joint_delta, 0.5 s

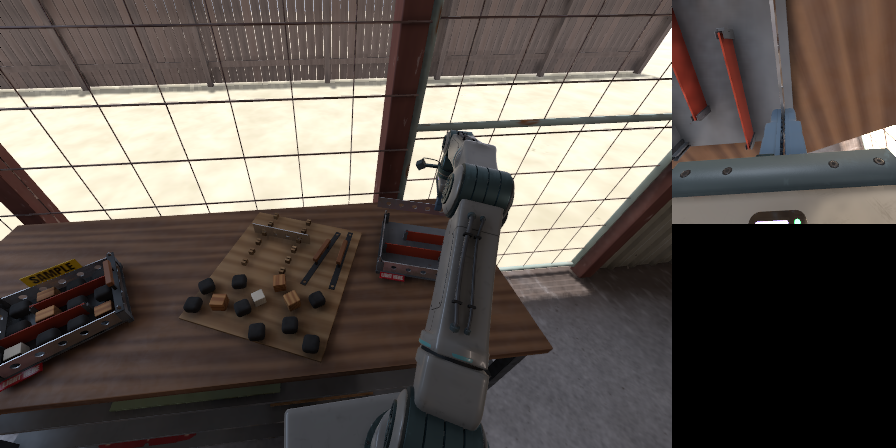R joints 28 56 6 51 -5 73 -93, 675 -297 985, 0 0 -100, 94 -34 0, 2. Torso joints 547. Base. Camera 6 139 1564, 73 -10 -68, -13 -99 0

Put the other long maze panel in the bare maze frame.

R530532500449497519462498 B500500500
